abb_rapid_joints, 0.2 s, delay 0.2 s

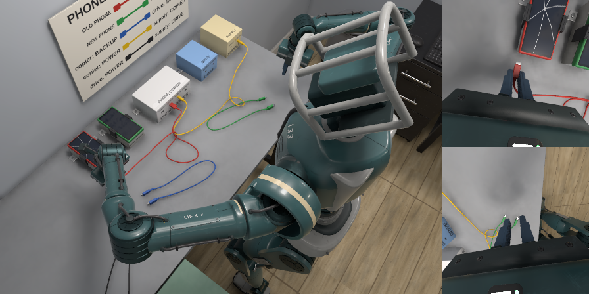R joints 106 89 -108 133 89 -87 126, 308 -341 144, 1 1 -100, -99 -15 -1, 20. L joints 102 54 -123 92 83 -52 43, 546 329 72, 32 0 -95, 1 -100 0, 12. Torso joints 435. Base. Camera -4 568 1122, 27 -44 -85, -80 -60 5
T_ROB_R: MoveAbsJ [106.0,88.6,-108.2,133.0,88.7,-87.3,125.9], vmax, fine, tool0;
T_ROB_R: g_MoveTo 19.5;
T_ROB_L: MoveAbsJ [101.6,54.2,-123.2,92.5,82.9,-51.6,42.7], vmax, fine, tool0;
T_ROB_L: g_MoveTo 11.5;
Set_torso [435.3];
Set_base [0.0,0.0,0.0];

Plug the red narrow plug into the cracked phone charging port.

T_ROB_L: MoveAbsJ [99.6,50.3,-122.5,91.8,81.6,-51.5,46.8], vmax, fine, tool0;
T_ROB_L: g_MoveTo 0.0;
